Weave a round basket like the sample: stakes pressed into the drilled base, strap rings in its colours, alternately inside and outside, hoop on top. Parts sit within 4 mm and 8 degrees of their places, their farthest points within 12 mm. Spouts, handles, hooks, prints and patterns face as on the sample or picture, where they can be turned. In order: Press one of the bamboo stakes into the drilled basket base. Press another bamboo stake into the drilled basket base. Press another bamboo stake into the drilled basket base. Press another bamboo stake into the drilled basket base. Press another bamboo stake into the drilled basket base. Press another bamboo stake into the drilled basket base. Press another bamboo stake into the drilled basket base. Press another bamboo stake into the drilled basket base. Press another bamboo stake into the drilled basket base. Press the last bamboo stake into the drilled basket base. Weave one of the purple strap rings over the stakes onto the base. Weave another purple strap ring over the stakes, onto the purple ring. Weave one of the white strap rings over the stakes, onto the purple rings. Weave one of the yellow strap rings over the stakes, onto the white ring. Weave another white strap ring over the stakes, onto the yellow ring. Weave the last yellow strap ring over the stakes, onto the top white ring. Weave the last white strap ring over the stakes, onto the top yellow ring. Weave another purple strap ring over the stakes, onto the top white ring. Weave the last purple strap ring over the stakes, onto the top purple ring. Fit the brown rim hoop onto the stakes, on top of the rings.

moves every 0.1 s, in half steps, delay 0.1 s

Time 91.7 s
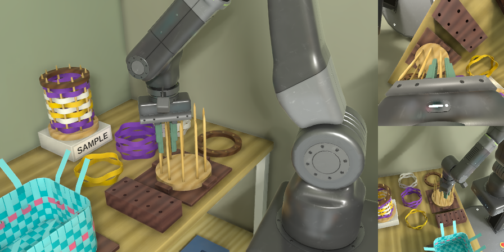C528 R480622462500600500401500486018e525492426

R501422499
R501402499
R500396506
R497404520500500500503
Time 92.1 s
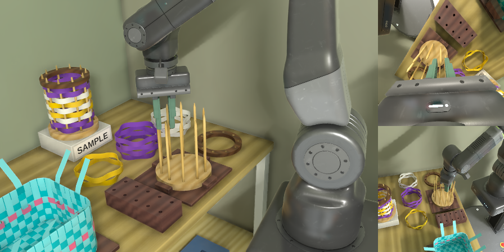C528 R480603462499600500401500486018e539488420

R490432549500496500500
R481464578500494500500
R475488597499492499500
R475502606500492497500
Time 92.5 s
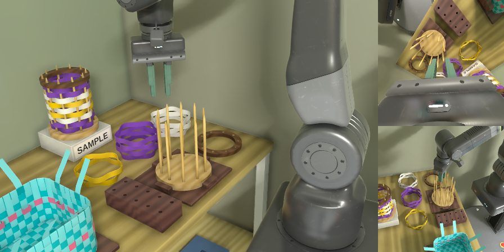C528 R476593477499600499402499482021e536489424

R476518604501490499500
R478534597501490501500
R481556586501490501500
R482576573503492500500
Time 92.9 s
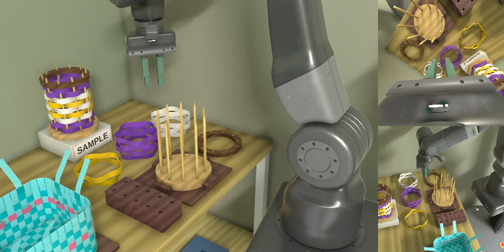C528 R471600498500600499403500475021e523494438

R485588562503492500500
R487592555501492501500
R488594554500492500500
R488590551500492500500
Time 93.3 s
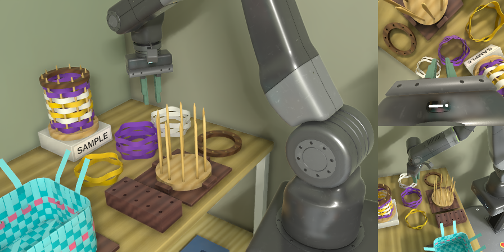C528 R468620511500600499405500470021e510504452

R491570540501492501500
R494546525
R500522511
hold
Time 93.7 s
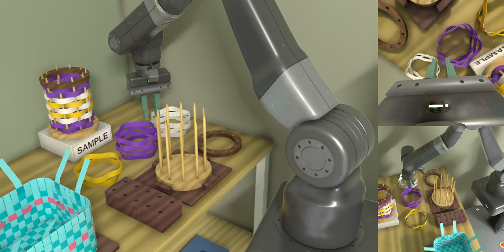C528 R466632518500600500406500466021e505511460

hold
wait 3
R500498497
hold
R500498497
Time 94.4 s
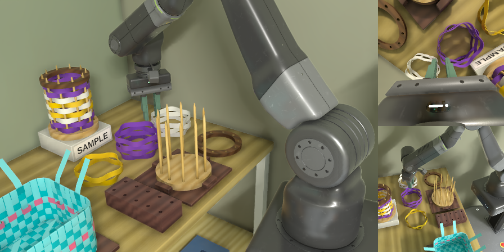C528 R466632517500600500406500466021e505511460

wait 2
R503510497
R503522497500502500500
R501528499
R501524499500502500500
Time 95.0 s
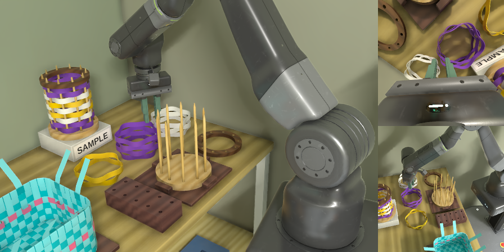C528 R466636517500600500406500467021e503513461

R503514497
hold
hold
R500498497500502500479
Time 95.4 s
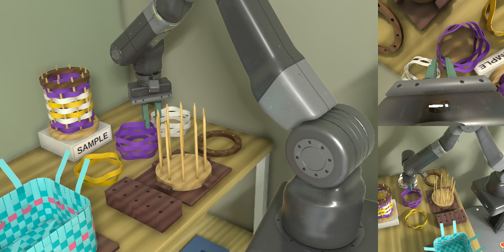C528 R467638517500600500405500468021e502514462

hold
hold
R501498499
hold
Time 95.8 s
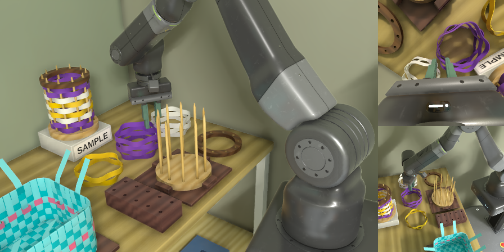C528 R466638517500600500405500468011e502514462

hold
hold
hold
R501476499
R503450497
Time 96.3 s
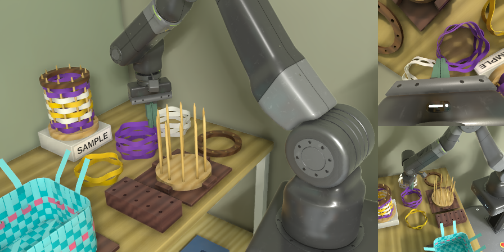C528 R466636517500600499405500468000e503513461

R509422489
R516404482500502500500
R520396478500504500500
R524398473500504500500
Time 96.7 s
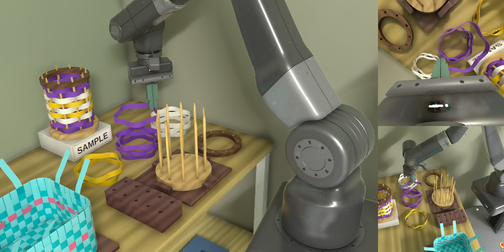C528 R470614514500600500405499470000e512504453

R533406462500504500500
R543418449500504500500
R556442437500504500500
R566468427499506499500
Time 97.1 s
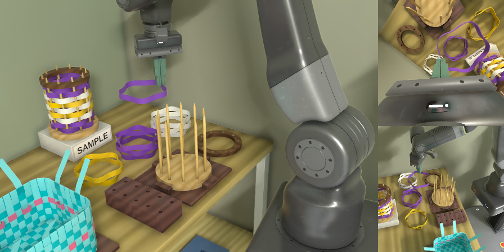C528 R478600504499600500404499473000e526494440

R571486419
R571496419500504500500
R569498424500504500500
R561500431
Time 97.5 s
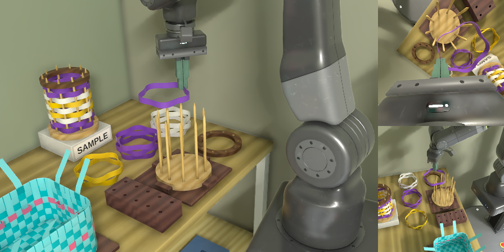C528 R493598487499600500403499476000e540488426

R541508454500502500500
R521514476
R506510492
R500504497499500499500
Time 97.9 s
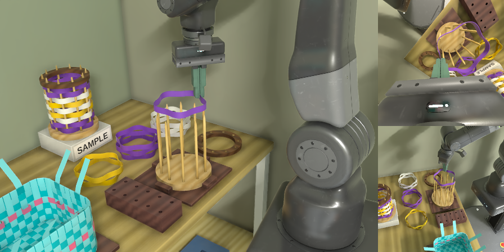C528 R499600481499600500403499477000e545487421

R500500500
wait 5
R500500500
hold
hold
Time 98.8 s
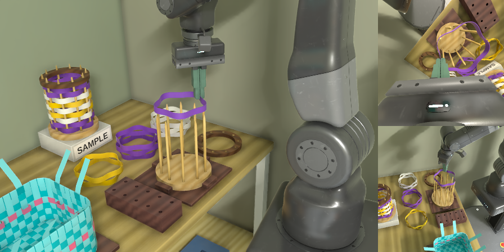C528 R499601481500600500403500477000e545488422

hold
R500510497500504500500
R501520496
R500524497500504500500
R501526499
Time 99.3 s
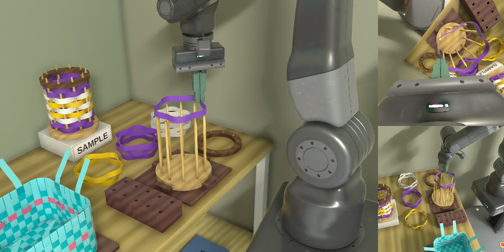C528 R499604481500600500402500479000e543488423

R501538499
R500552500
R500566500
R501572499
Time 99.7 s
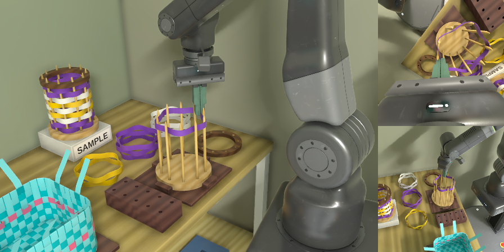C528 R499615481500600500402500480000e536489429

R501564499
R500548497500500500513
R501526499
R500508500
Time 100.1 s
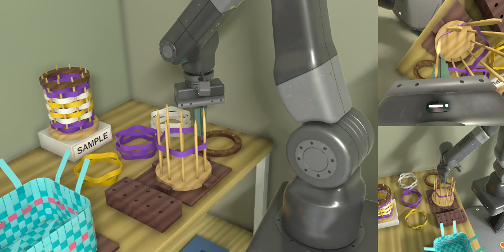C528 R499626481500600499402500480000e529492435

hold
hold
hold
hold
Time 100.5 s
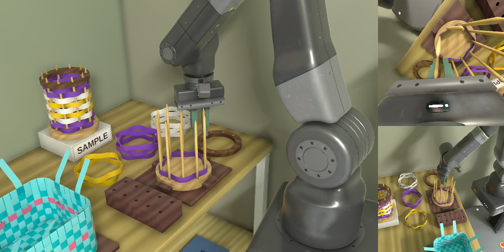C528 R499626481500600500402500480013e528492435

hold
R501480499
R501456499
R501428499
R501408499
R500398500
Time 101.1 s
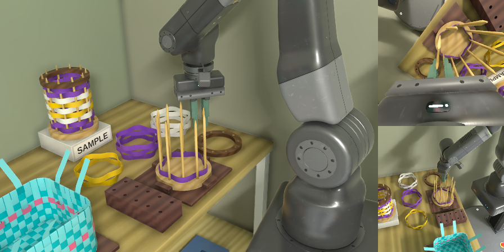C528 R499612481500600500402500480013e538489427

R494402506
R479422521500506500500
R460446536500512500507
R443476553500518500500
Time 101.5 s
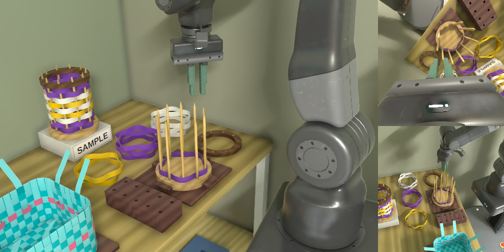C528 R496596484499600500402499483013e544488423

R433500566500520500500
R433530566500522500500
R440552559500524500500
R454572545500526500500
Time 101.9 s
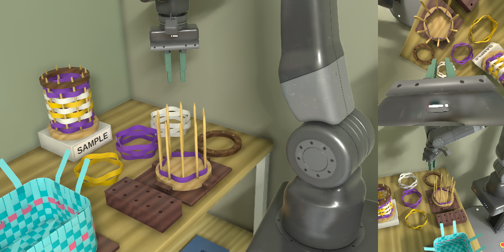C528 R482598497500600500400500498020e529492436

R466586534501524501500
R473594527501522501500
R476594524501522501500
R476592524501522501500
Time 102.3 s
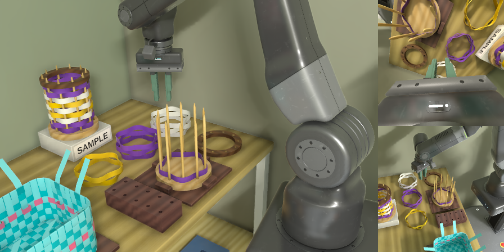C528 R475617505500600499401500515020e515500448

R477588522500520500500
R481568518500516500500
R489546511501510501500
R496520504
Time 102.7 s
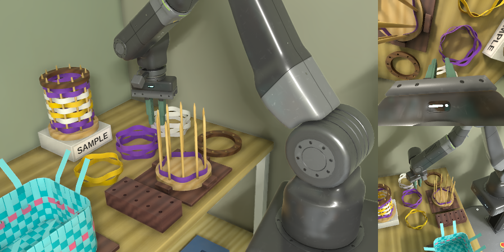C528 R470634509500600499404500529020e506509457

hold
hold
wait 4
R503498497
hold
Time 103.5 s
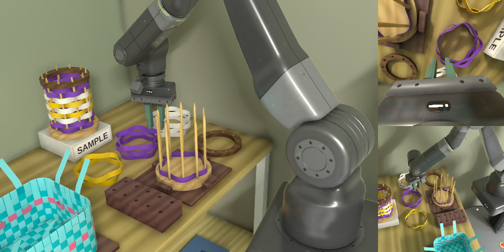C528 R470635510500600500404500529020e505509457

hold
hold
R501510499
R501522499
R501528499
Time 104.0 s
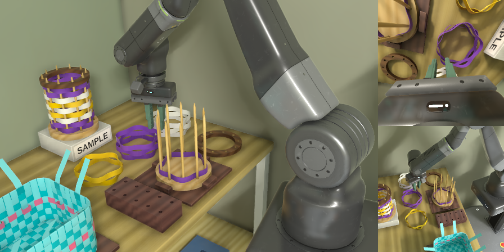C528 R470637510500600500404500529020e504510458

R503524497
R503514497
hold
hold
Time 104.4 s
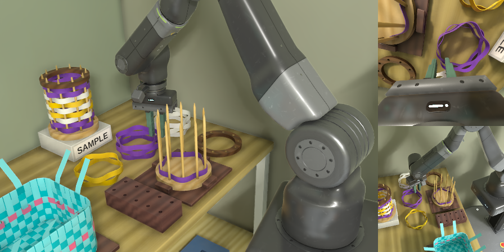C528 R470641510500600500404500529020e503512459

R500498497500500500480
hold
hold
R501498499
hold
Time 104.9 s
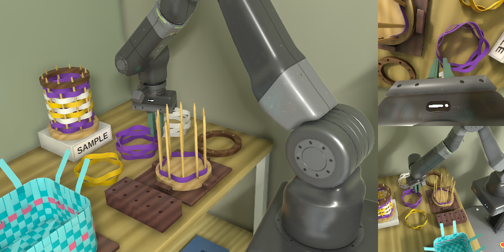C528 R470641509500600500404500529000e503512459

hold
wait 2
R503478497
R504454496
R510430487500502500500
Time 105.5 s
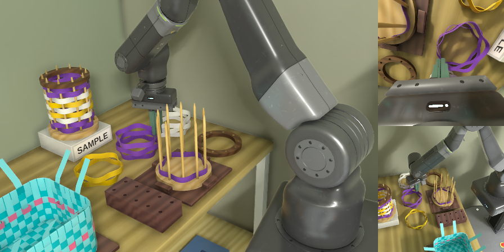C528 R470637509500600500404500529000e505509457

R519412479
R524404471500502500500
R527404468500504500500
R527406468500504500500
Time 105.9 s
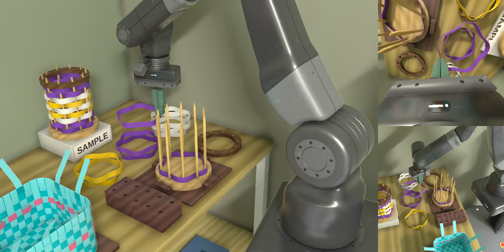C528 R475617504499600500405499531000e517499446

R529406466500504500500
R529406466
R530410465499504499500
R534426461
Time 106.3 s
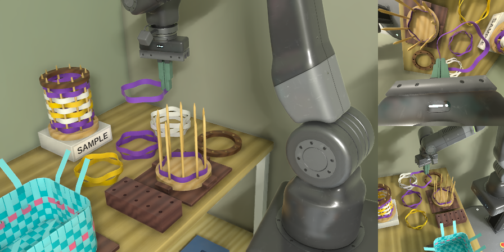C528 R482595496500600500406500534000e530492434

R541450454500504500500
R553484440
R560514430500504500500
R561534428
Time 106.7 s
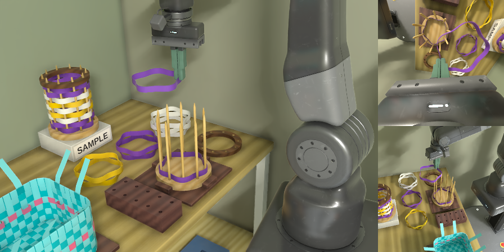C528 R491593485499600500407499537000e543488423

R557540435499504499500
R546534449
R530524465
R514512483
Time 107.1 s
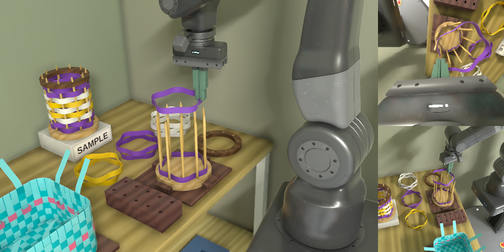C528 R501600474500600500408500538000e550487417

R504504496500500500500
R500500500
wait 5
R500500500
hold
hold
R499508499500504500500
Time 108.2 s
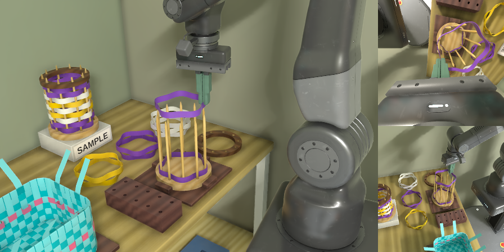C528 R502601473500600500408500538000e550487417

R499518496500506500500
R499526496
R500528497
R500538500
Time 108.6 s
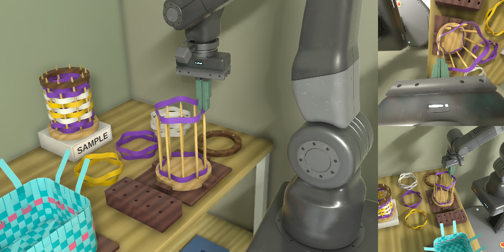C528 R501605473500600500409500541000e547487419

R500552500
R500566500
R500570500
R501564499
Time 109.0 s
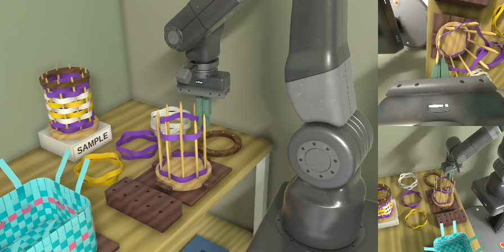C528 R501619473500600500409500541000e537489426

R501550499500500500513
R501528499
hold
hold
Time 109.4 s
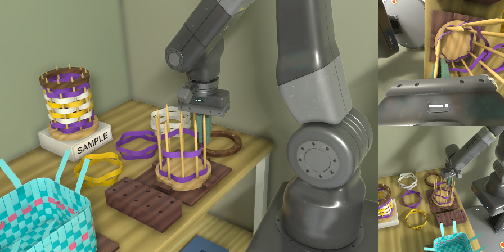C528 R502626473500600500409500541013e532491431

hold
hold
R500476500
R500448500
R501420499
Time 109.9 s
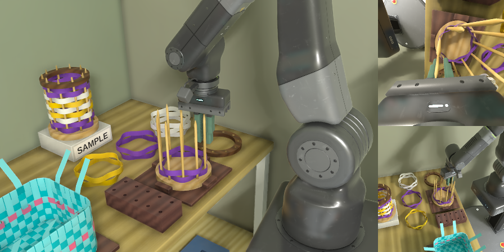C528 R501622473500600500409500541013e536489427

R500400500
R499394501
R493400510500498500507
R480428534500492500500
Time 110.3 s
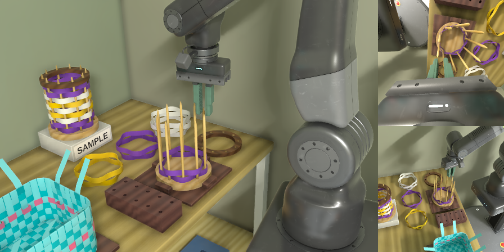C528 R501599474499600500408499540013e550487417

R464460561500484500500
R451498579499480499500
R446524587500476500500
R448542587501476499500
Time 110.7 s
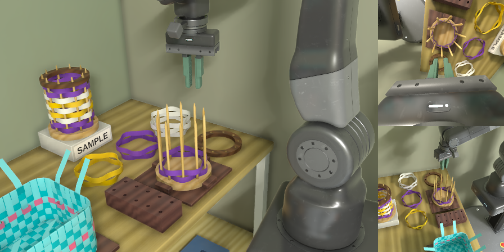C528 R493595486500600499404500529013e539489427

R451552584503476500500
R451556582501476501500
R451556582501476501500
R453556580500476500500
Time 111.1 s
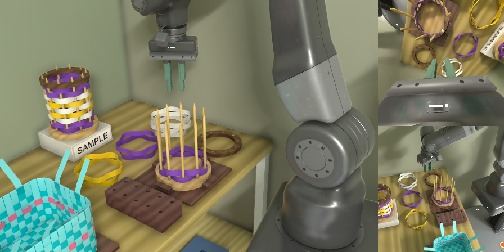C528 R482606505500600500401500511020e523496444

R453558580500476500500
R453558580501476501500
R453556580501476501500
R453554577501476501500
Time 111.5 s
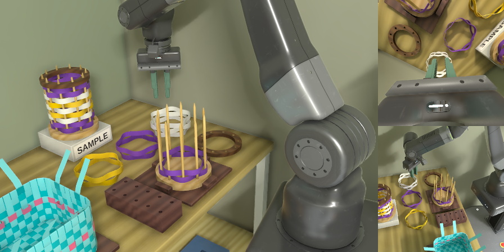C528 R472619523500600499400500493020e510508460

R456552575501478501500
R464540561501484501500
R476526541503488500500
R489512520
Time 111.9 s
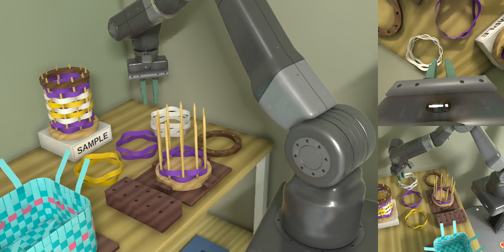C528 R463630538500600499402500478020e502520471

R497502503501498501500
hold
hold
hold
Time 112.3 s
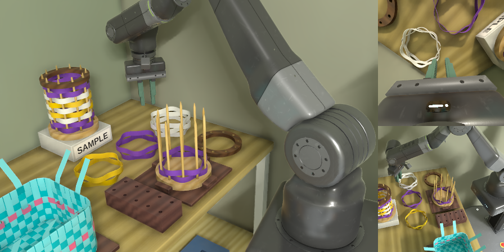C528 R462630539500600500403500477020e502521472

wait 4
R501496496
hold
hold
hold
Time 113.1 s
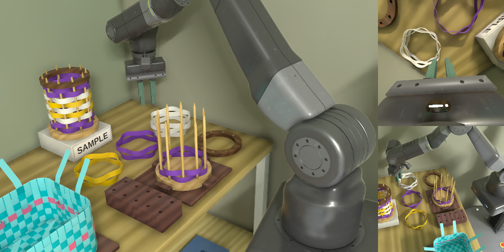C528 R462630539500600500403500477020e502521472

R504510496500494500500
R509520494500488500500
R513532493500484500500
R514538492500482500500
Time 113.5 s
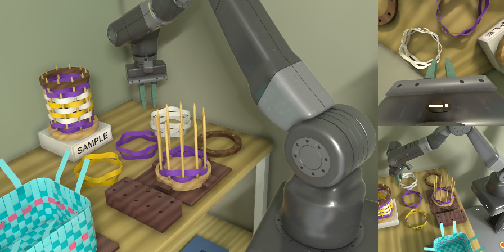C528 R464634538500600500405500470020e501522472

R510538493500488500500
R504530496
R501518499
hold
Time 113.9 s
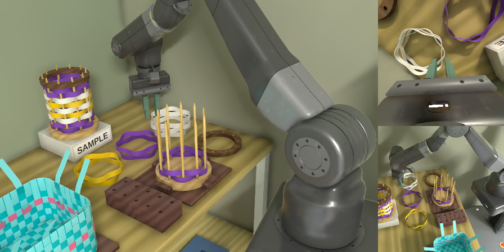C528 R465641537500600499406500465020e500524474

hold
R500496497500500500480
hold
hold
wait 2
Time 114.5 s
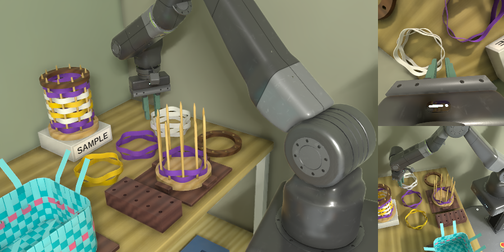C528 R465641537500600499406500465016e500524474

hold
hold
hold
R503478497
R501456493501502501500
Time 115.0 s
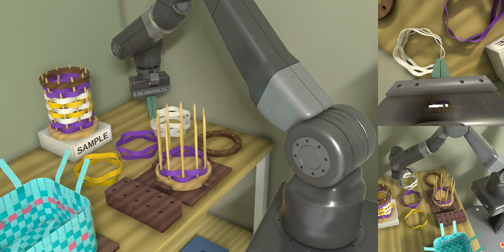C528 R465640537500600499406500465000e500523474

R504430479501508501500
R509416463500514500500
R512410452500518500500
R510412445500522500500
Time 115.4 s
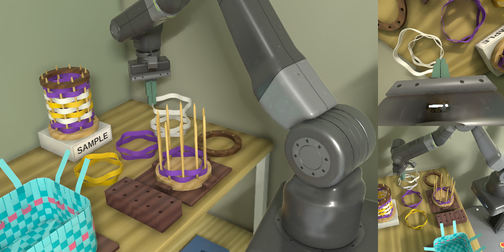C528 R466623531499600500404499474000e506513465

R512414441499524499500
R515416441499524499500
R515422435500524500500
R518434424500524500500
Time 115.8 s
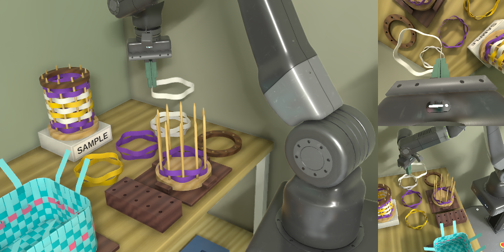C528 R469605518499600500400499491000e515502451

R519452411500524500500
R521470404499524499500
R521486401499524499500
R523494401500522500500
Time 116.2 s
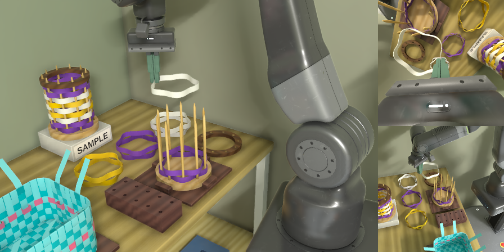C528 R473598499500600500400500509000e525494437

R523498407500520500500
R520500418499518501500
R512508446499512501500
R504512473499506499500
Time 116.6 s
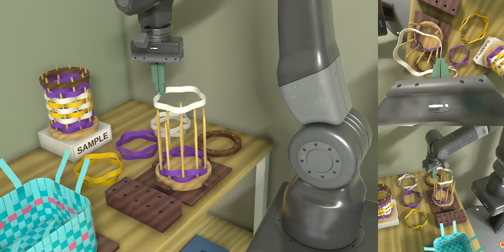C528 R477599482499600501402499522000e533490427

R501510490
hold
hold
hold
hold
